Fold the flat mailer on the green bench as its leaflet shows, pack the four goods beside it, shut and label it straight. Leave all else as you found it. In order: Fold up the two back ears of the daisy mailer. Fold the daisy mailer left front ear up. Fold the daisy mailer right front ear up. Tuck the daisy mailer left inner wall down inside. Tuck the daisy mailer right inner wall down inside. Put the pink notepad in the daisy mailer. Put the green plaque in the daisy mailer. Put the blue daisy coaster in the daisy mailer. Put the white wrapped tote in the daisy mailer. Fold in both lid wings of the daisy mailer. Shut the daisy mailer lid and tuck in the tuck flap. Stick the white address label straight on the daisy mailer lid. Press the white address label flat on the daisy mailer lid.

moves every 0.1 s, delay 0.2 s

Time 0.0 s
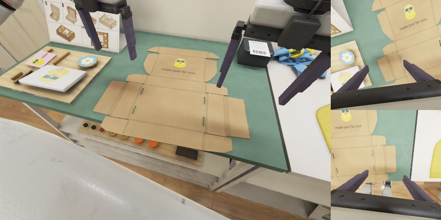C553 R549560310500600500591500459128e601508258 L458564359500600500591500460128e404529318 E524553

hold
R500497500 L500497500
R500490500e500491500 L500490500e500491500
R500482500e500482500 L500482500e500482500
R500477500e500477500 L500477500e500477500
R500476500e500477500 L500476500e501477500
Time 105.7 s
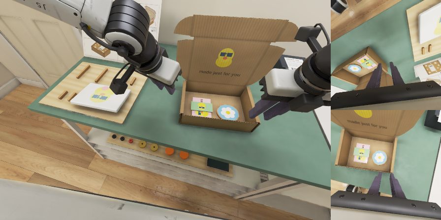C553 R563583314506595531599499485030e623520258 L496582337521587544411498545030e415488295 E509553

R471497519512500499500 L471499497500482500500e486507498
R488498507 Le495503500
L499500499
R501500500 L501501499500500500500
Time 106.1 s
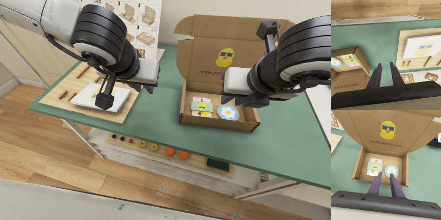C553 R548581323508587549599499484030e615518268 L482581335508586549401500516030e409490293 E509553

hold
hold
hold
hold
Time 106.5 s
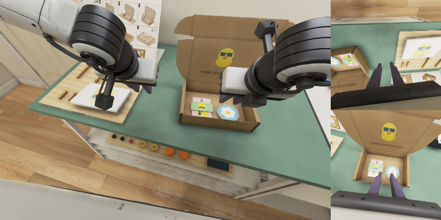C553 R548581323508587549599500485030e614518268 L482581335508587549401500516030e409490293 E509553

B500500503
B502500514
B504500532
R499500501 L499500501 B506500548
L498500500 B508500558
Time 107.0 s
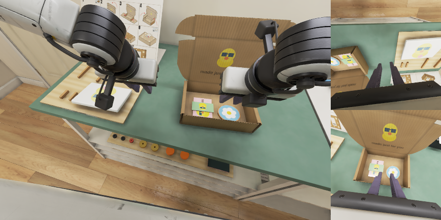C553 R548581323508587549599500485030e614518271 L482581335508586550401500516030e408490293 E509553

R499500500 B508501561
B507501557
B506500546
B504500529
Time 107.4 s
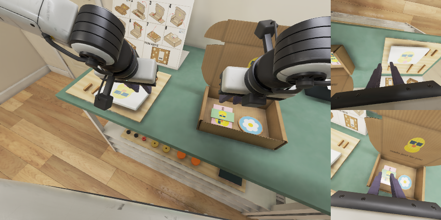C553 R548581323508587549599500485030e613518271 L481581335508587549401500516030e407490292 E509553

B502500512
R501500499 L502500500
hold
R501500500
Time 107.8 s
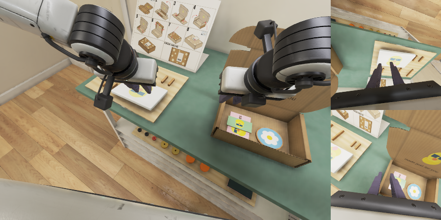C553 R548581323508587549599499485030e614518268 L482581335508587549401501516030e409490293 E509553

hold
hold
hold
R481501510498504501500 L482499516498504501500e474516497
R461501519497508501500 L463499532496507501500e455528491
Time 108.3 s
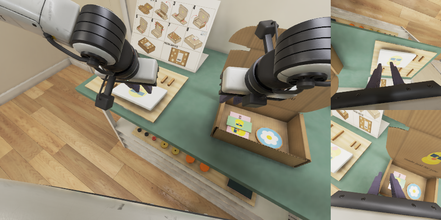C553 R548581323508587549599500485030e615518268 L482581335508587549401500516030e409490294 E509553

R450501523496509501500 L454501541495508501500e454535489
R452501521497509501500 L456500541496509502500e464532489
R453500520497509502500 L458499541497510502500e475523490
R452501520497509502500 L458500541497509502500
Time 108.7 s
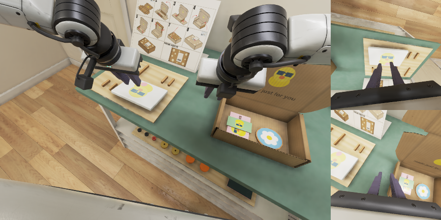C553 R532582331512589543597500474030e594517284 L467581348511589543403500526030e392503289 E509553

R451505519497509502500 L459504540497509502500
R455512518497509502500 L463511538497510502500
R466527511497508502500 L474528530497510502500
R479539503497508502500 L487540521497509502500
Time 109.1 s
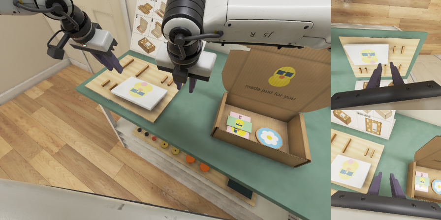C553 R511583339516592536592500460030e569519292 L449582366515592536408500539030e387510289 E509553

R491529500499505502500 L496529511
L500510503
R500500499
hold
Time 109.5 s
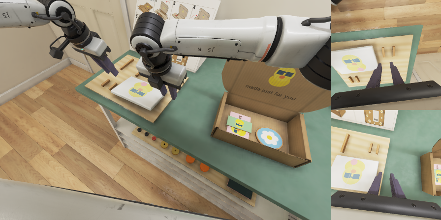C553 R503595341517593531587500452030e562525294 L444595373517594531412500548030e389516293 E509553

R500503501 L501503500
R498515502499500500500 L501516501499501500500e504502504
R496527503498500500500 L502529501498501500500
R496525504 L503526500
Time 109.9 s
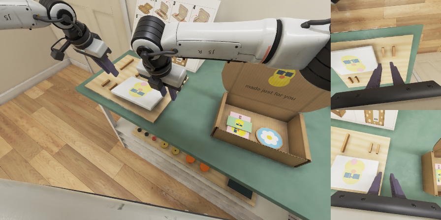C553 R503596341517593532588501452030e562526294 L444596373517593532412499548030e390516294 E509553

R495514504 L505514498
R493505503 L507504496
R493501504 L507502496
R495500503 L504501498
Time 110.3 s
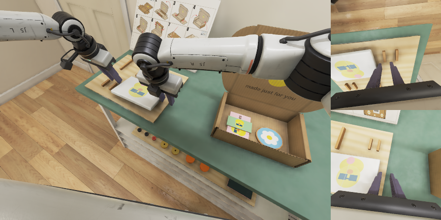C553 R501605342517594530588500452030e558530295 L446605373517594530413500549030e392518296 E509553

hold
R497500501500500501500
hold
hold
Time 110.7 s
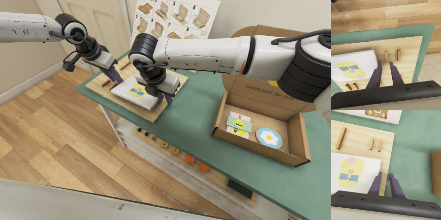C553 R500605343518594529587499451029e557531295 L446605373516594530412499548029e392518296 E509553

R497483500 L503483498
R497466500 L503466498
R498457500501499501500 L505456498
R501458500 L507458497500500499500
R509463497502499500500 L515464493501500498500
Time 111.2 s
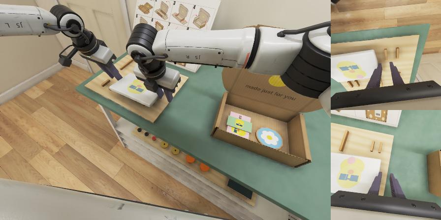C553 R500596343518594529587499451029e557525294 L446596372516594530412499548029e391514294 E509553

R518469493502499500500 L524470489501500498500e504484497
R527481489502499501500 L533481485501500498500e508485501
R534492487502499501500 L539492483501500498500e511489504
R536499486502499500500 L542499482501500498500
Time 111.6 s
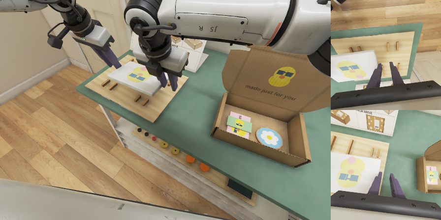C553 R506582341518593532588499452029e567517293 L452582370516593532412499547029e392508293 E509553

R536501486502498500500 L541501481502500498500
R536501485502498500500 L541501481502500498500
R536501485502499500500 L542501481501500498500
R536501485 L542501481501500498500
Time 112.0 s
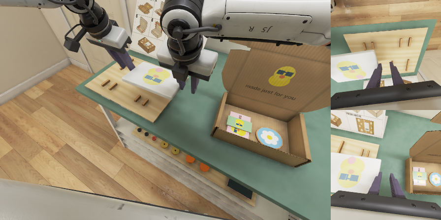C553 R523582334518592535589500454029e584517288 L468582362517592535411498546029e398505296 E509553

R536501486502499499500 L542501481501500497500e524490509
R536501486 L542501481501500497500
R536501485502499500500 L541502481501500498500
R536502485502498500500 L542502481501500498500
